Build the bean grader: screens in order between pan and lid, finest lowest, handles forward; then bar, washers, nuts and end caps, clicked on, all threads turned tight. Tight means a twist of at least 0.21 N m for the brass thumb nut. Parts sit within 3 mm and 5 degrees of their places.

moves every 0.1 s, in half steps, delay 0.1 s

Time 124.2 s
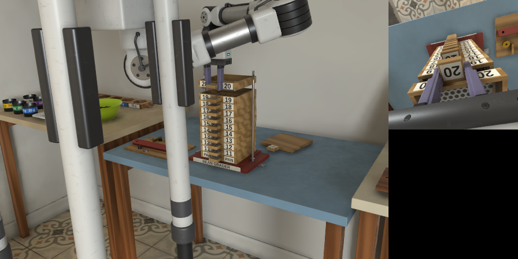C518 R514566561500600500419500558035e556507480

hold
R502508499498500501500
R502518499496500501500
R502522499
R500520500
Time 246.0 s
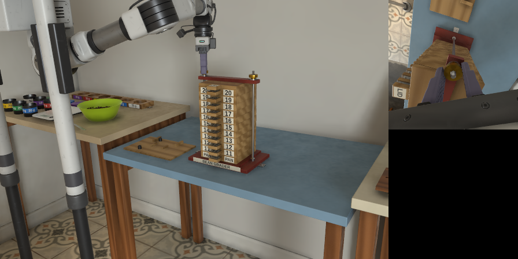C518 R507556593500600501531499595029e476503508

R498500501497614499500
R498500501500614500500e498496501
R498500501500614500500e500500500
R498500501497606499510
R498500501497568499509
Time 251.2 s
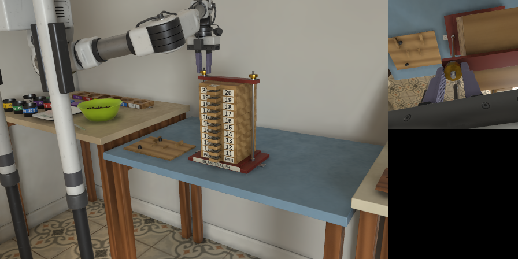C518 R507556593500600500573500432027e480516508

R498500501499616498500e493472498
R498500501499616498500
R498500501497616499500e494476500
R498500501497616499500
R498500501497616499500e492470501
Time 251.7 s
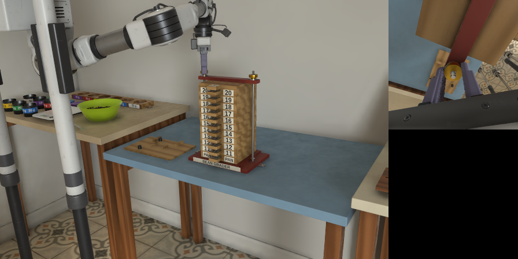C518 R507556593500600501479501402027e478511507

R498500501497616499500
R498500501497616499500e491468503
R498502501497616499500
R498502501497616499500e491470505
R498502501497616499500e499492503
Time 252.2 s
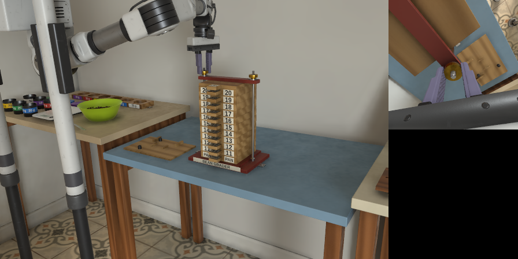C518 R507557593500600501405500470027e476504508

R498502501497614499500
R498502501498614501500
R498502501499614498500e501502502
R498502501499616498500
R498502501497616499500e503506501
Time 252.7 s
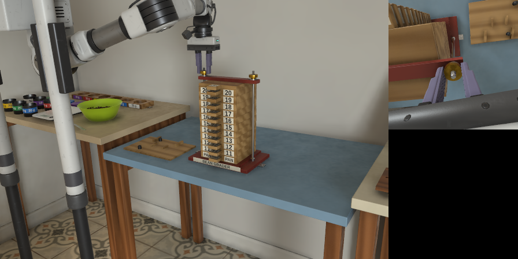C518 R507557593500600500426500567027e476503508

R498500501497614499500
R498502501499614498500
R498500501499614498500e502506499
R498500501497614499500
R498502501497614499500
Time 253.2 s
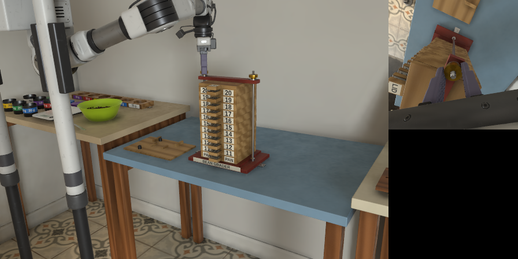C518 R507557593500600501520499598027e476504508

R498502501497616499500e503506501
R498502501497616499500
R498502501497614499500e494484502
R498502501497614499500
R498502501497608499511
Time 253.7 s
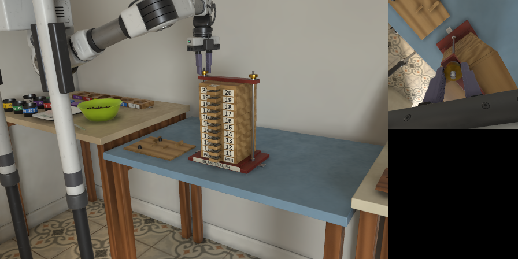C518 R507557594500600500595500532027e475501508

R498500501500570500500
R498500501500526500500
hold
R500500500
hold
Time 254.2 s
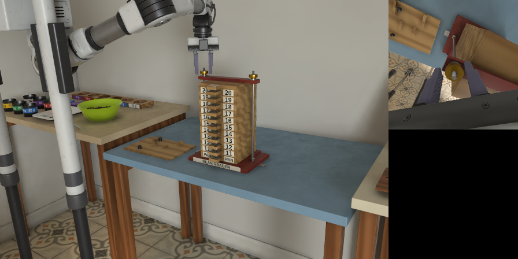C518 R506557594500600500600500502038e474499508

R502500499500492500500
R500500500500454500500
R500500500501412502500
R500502500501390502500
R500500500501386502500e510530499
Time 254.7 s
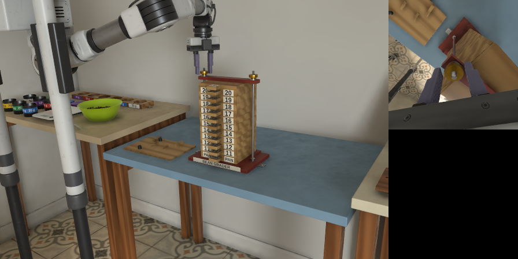C518 R507557593500600500585500552038e476505508

R500500500500386500500
R500500500501386502500e506522500
R501500502501384502500
R500500500501384502500e507522502
R500500500501386502500
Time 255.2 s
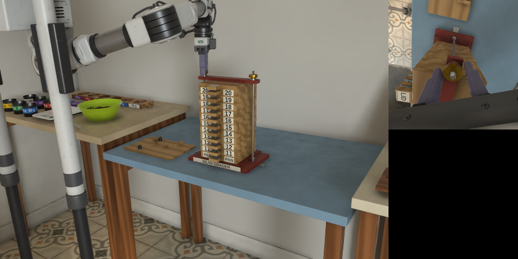C518 R507557594500600500498500600038e478512508

R500500500501386502500e504518501
R500500500501386502500
R500500500500386500500
R500500500501384502500e503510501
R500500500501384502500e497488497
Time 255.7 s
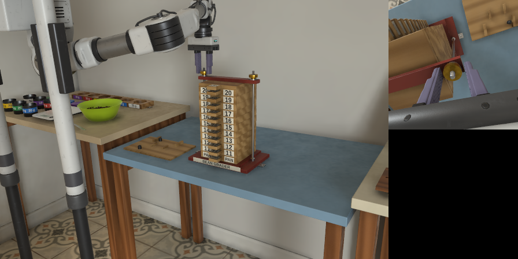C518 R507557593500600500413500549038e480517508

R500500500503386501500e497488497
R500500500501386502500
R500502500501386502500e503510501
R500500500501386502500e497488499
R500498500502386499500e497488497
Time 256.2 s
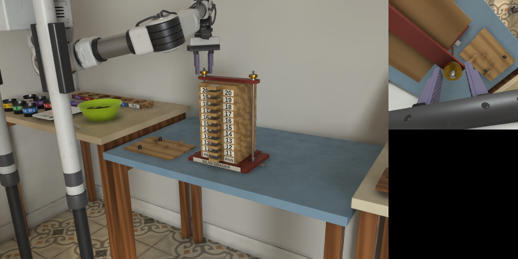C518 R507557594499600500409499459038e480517508

R500500500500384500500
R500502500501384502500e503516503
R500502500501386502500e497490499
R500498500503386501500e497486497
R500498500501386502500
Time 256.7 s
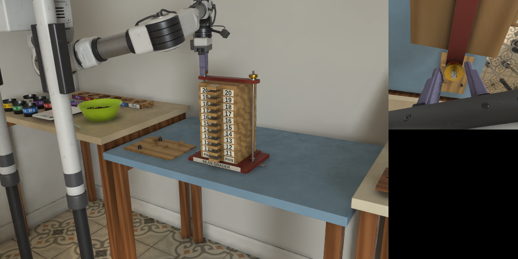C518 R507557594500600500500500400038e479515508

R500502500501386502500e505520502
R500502500501384502500e503514501
R500498500502384499500
R498498501500392500500e503516503
R500500500501432502500
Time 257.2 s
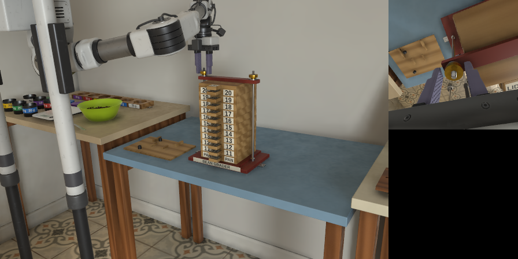C518 R507557593500600500585500448038e480520509

R501500502501474502500
R500500500500496500500
R500500500500500500462
hold
hold
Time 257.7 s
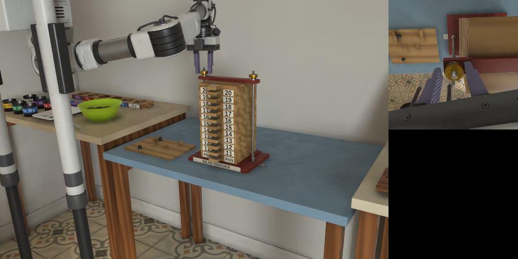C518 R507557593500600500591500458038e481520509

hold
hold
hold
hold
hold
R498500501499546498500e497488499
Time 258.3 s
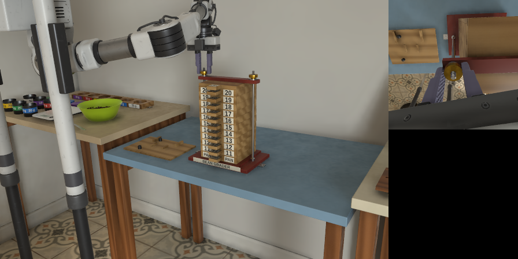C518 R507557593500600500591500458029e481520509

R498500501499592498500
R498500501499614498500e497484497
R498500501497616499500e495476498
R498500501497616499500
R496500501497616499500e496480499
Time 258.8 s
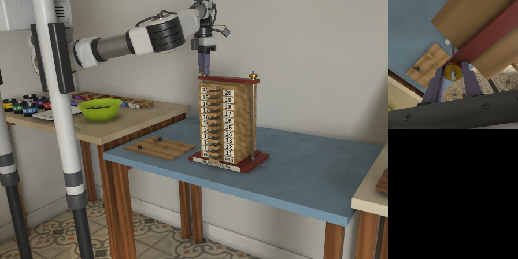C518 R507557593500600501530501405029e480517508

R496500501497616499500
R496502501497616499500e494474500
R496502501497616499500
R496502501497616499500e492470501
R496502501498616501500
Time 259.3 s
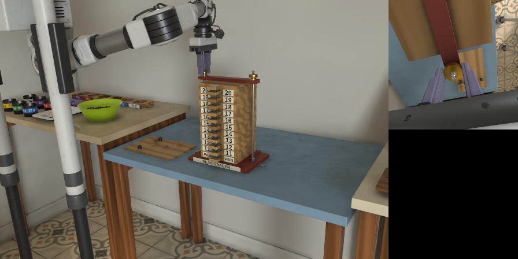C518 R507557593501600500426501433029e478510507

R496502501498616501500e492474503
R498502501500616500500
R498502501500616500500e491468503
R498502501499616498500
R499502503497616499500e501498502
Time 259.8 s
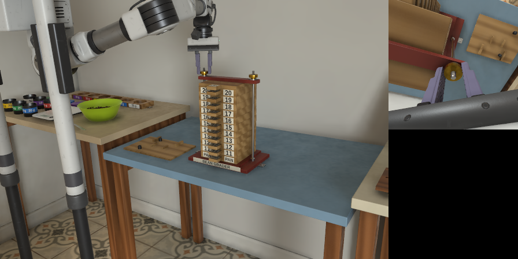C518 R507557593500600500405500531029e476503508

R498502501497616499500
R499502503499614498500e502506499
R498502501499614498500
R498502501499614498500
R500502500497614499500e503506501
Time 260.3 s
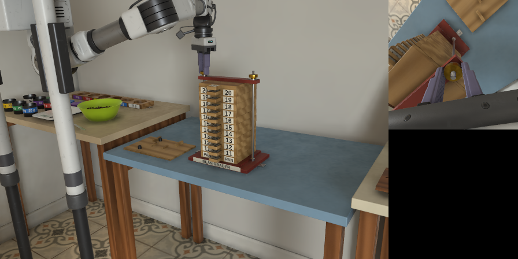C518 R507557593500600501479499598029e476503508

R500502500497614499500
R500502500497616499500
R500502500497616499500e501500502
R500502500497614499500
R500502500497614499500
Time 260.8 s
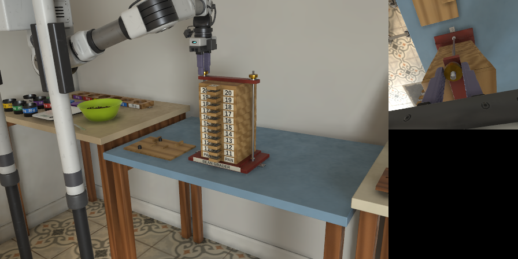C518 R507557594500600501573500568029e476503508

R499502498497616499500
R499500498499608498510e491474503
R499500498500570500500
R500500500500492500500
hold
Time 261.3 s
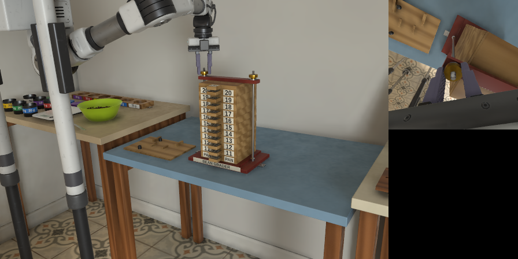C518 R507557594500600500599500512031e475500508

hold
hold
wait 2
R500500500500494500500
R500500500500456500500
R500500500501416502500e508520497
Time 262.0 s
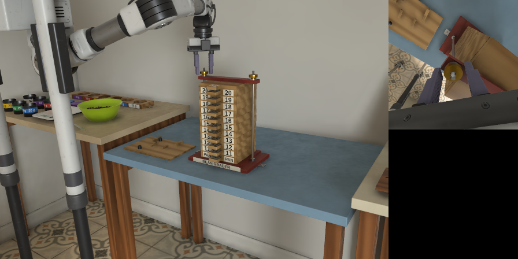C518 R507557594500600500595500530039e475502508

R500500500501396502500
R500500500500392500500e508524499
R500500500500392500500
R499500503501392502500e507522502
R501500502501392502500
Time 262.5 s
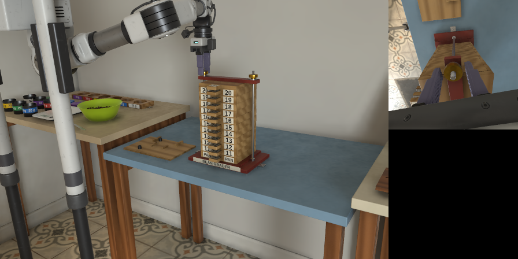C518 R507557594500600500530500596039e478508508

R500500500500400500500
R500500500500436500500
Re500500500
R500500500500496500500
R499500498500500500461
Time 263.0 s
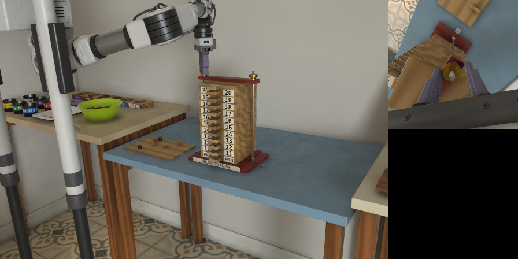C518 R507557594500600500482500598039e478512508

hold
R500500500
hold
hold
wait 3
R501500502500542500500
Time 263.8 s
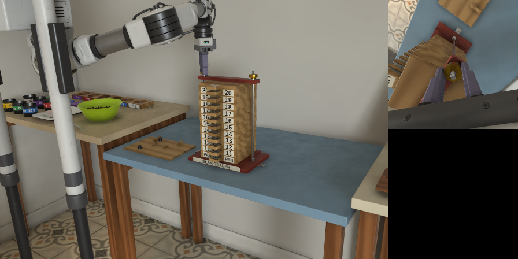C518 R507557593500600500482500598027e478511508

R501500502500584500500e496484501
R499500503500598500500
R499500503499596498500e492474501
R501500502499578498500
R501500502500556500500
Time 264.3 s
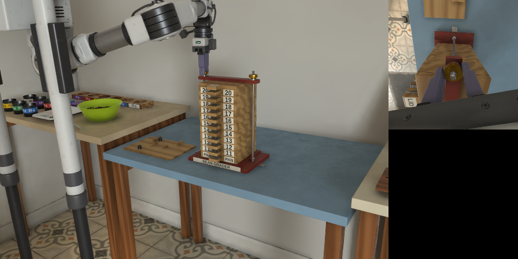C518 R507557594500600500548500588030e477507508

R500500500500530500500
hold
R500500500500502500500
hold
R500500500500502500500
